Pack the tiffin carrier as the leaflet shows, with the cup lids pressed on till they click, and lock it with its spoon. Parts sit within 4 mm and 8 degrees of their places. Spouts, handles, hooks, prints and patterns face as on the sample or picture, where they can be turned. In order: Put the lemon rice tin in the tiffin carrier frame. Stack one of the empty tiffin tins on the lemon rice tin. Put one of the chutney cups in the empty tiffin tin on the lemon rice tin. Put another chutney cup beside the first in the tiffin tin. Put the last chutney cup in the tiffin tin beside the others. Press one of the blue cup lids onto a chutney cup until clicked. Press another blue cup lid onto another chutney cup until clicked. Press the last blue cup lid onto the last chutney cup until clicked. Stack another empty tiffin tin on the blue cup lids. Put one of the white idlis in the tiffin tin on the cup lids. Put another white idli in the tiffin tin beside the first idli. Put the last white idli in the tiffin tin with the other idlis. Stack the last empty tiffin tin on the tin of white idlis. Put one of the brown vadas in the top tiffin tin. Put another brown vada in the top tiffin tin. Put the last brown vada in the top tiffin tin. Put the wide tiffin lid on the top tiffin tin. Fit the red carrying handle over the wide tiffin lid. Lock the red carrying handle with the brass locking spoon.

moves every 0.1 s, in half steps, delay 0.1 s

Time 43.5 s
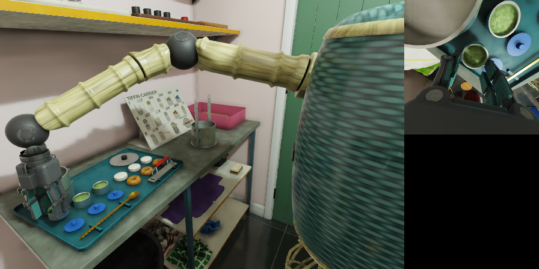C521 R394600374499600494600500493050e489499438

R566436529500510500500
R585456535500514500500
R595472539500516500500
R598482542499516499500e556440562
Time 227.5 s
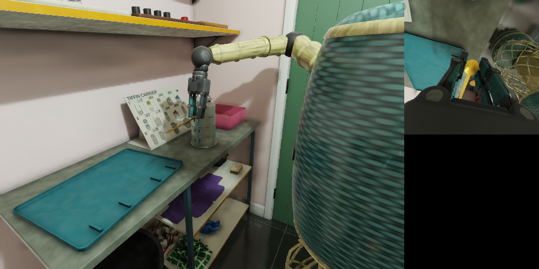C521 R499563474488597480588500452027e620501527

R560466575
R562470577
R560476578500502497500
R560480581
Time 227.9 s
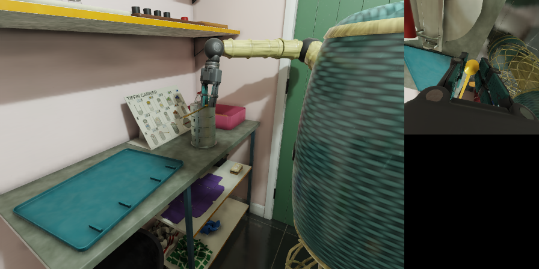C521 R512556491488597480587501451027e638509526

R559488582
R555496578
R544500561501502499500
R529500542
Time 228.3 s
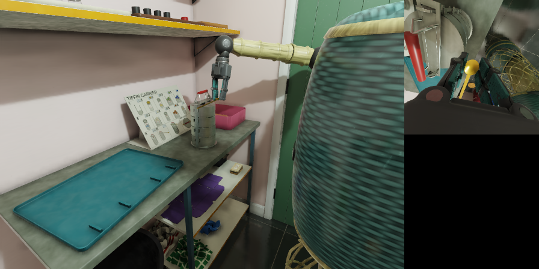C521 R524554508488597480587500450027e650519524

R515500522
hold
hold
hold
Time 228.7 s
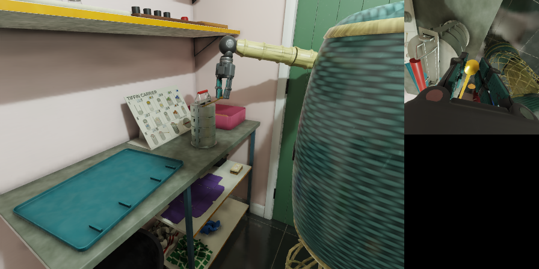C521 R527554512489597481586500450027e652520524

R494498500493500504500
R493500501487502510500
R499502501487502510500
R507502499491502505500
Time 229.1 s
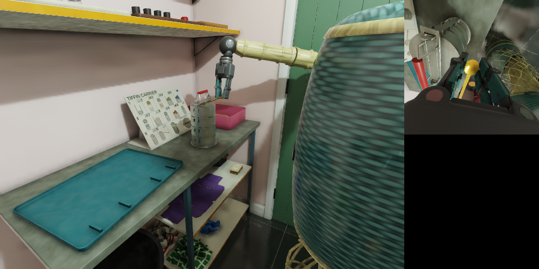C521 R526554512485596475586500449027e654522523

hold
R500498497499500501500
hold
hold
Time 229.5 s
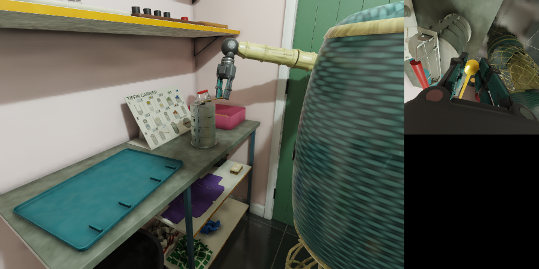C521 R527555512483594472586500449027e655523523

R502498520
R505498543501500499500
R508498567503498497500
R515498588506498497500
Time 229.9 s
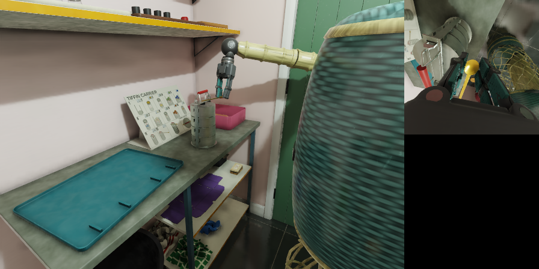C521 R528554519484595472586500449027e654523523

R522500598506498497500
R529500600506498497500
R531502600506498497500
R533502598506498497500
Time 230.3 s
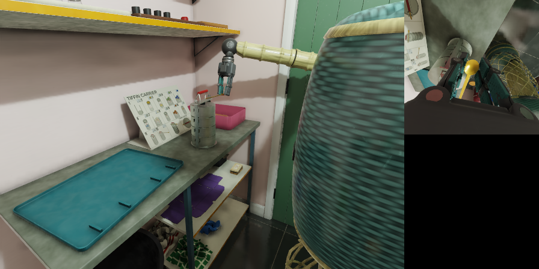C521 R533555541486596474587500450027e654523523

R534502597507498496500
R536502596507498496500
R534502594
R533502593506500497500
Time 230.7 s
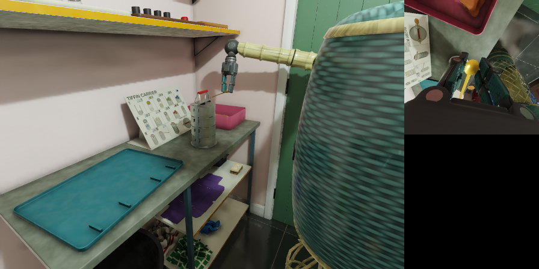C521 R540556563488597477588500452027e652521523

R529504580506502497500
R520504561504504499500e490500504
R498500535504504499500
R476496509
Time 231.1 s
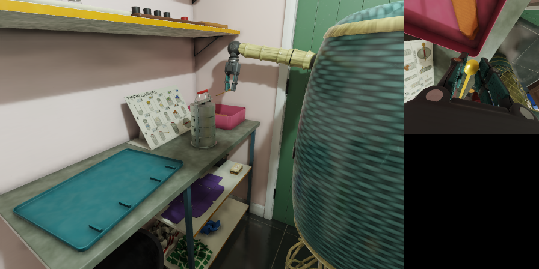C521 R546558581488597479587500450027e649520524

R464494485
R463494467
R466490458
R471492455
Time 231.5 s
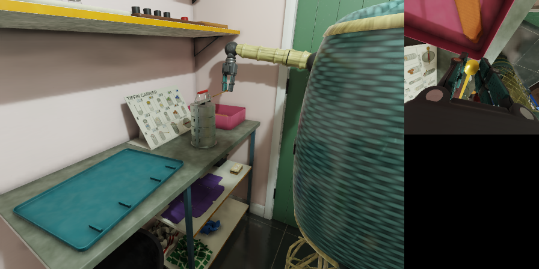C521 R540558580488597480586500450027e646517525

R478494463
R485496473
R489498480
R492502486
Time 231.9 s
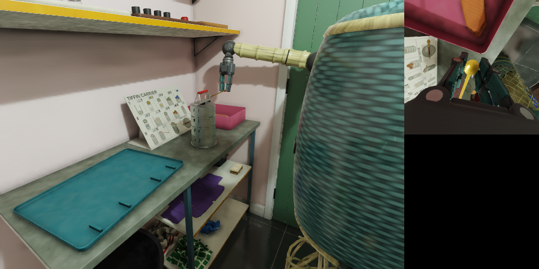C521 R536557573489597481586500450027e646517525

R495502491
hold
hold
hold
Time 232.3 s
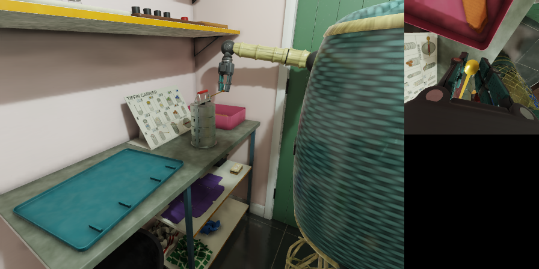C521 R535556571489597481586500450027e646517525

hold
hold
R501506504
R503508506
